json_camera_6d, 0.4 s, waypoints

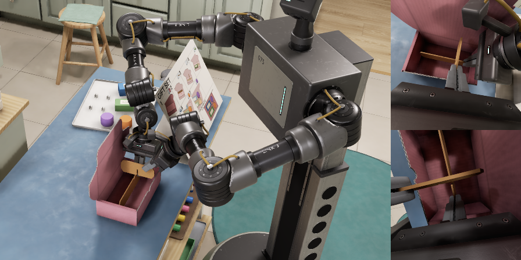R -191 139 1903, -15 91 39, -95 -24 19, 2. L -154 117 1816, -65 46 61, 29 -58 76, 2. Base. Camera 1365, 7 -78 -62
{"right": {"position": [-0.191, 0.139, 1.903], "rotation": [-0.264, 0.343, -0.902, -0.952, -0.241, 0.187], "gripper": 0.002}, "left": {"position": [-0.154, 0.117, 1.816], "rotation": [-0.704, -0.668, -0.240, 0.294, -0.583, 0.758], "gripper": 0.002}, "base": [0.000, 0.000, 0.000]}

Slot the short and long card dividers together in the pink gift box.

{"right": {"position": [-0.190, 0.145, 1.908], "rotation": [-0.264, 0.343, -0.902, -0.952, -0.241, 0.187], "gripper": 0.000}, "left": {"position": [-0.166, 0.128, 1.837], "rotation": [-0.701, -0.671, -0.244, 0.296, -0.584, 0.756], "gripper": 0.000}, "base": [0.000, 0.000, 0.000]}
